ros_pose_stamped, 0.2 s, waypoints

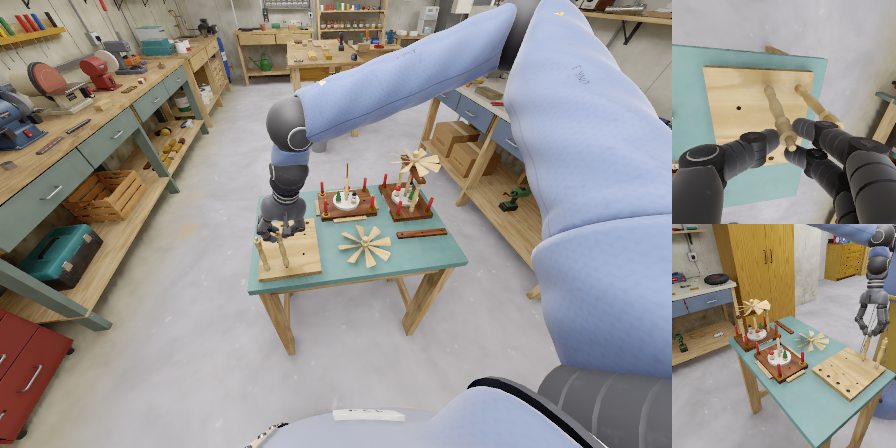R 622 57 186, 24 23 -94, -1 97 23, 7, tips 0 -15 175, 15 18 178, -15 11 176. Base. Camera 137 -19 697, 69 -13 -71, -19 -98 0
pose: {position: {x: 0.6215, y: 0.0572, z: 0.1864}, orientation: {x: 0.011, y: 0.986, z: 0.117, w: 0.118}}
gripper: {position: 0.0072}
thumb: {thumb_x: 0.0000, thumb_y: -0.0153, thumb_z: 0.1754}
index: {index_x: 0.0152, index_y: 0.0177, index_z: 0.1779}
middle: {middle_x: -0.0152, middle_y: 0.0112, middle_z: 0.1757}
base: {forward: 0.0000, left: 0.0000, turn_left: 0.000}

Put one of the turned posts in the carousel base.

pose: {position: {x: 0.6257, y: 0.0259, z: 0.2064}, orientation: {x: 0.011, y: 0.986, z: 0.116, w: 0.118}}
gripper: {position: 0.0000}
thumb: {thumb_x: 0.0000, thumb_y: -0.0095, thumb_z: 0.1734}
index: {index_x: 0.0152, index_y: 0.0096, index_z: 0.1758}
middle: {middle_x: -0.0152, middle_y: 0.0108, middle_z: 0.1755}
base: {forward: 0.0004, left: 0.0000, turn_left: 0.000}
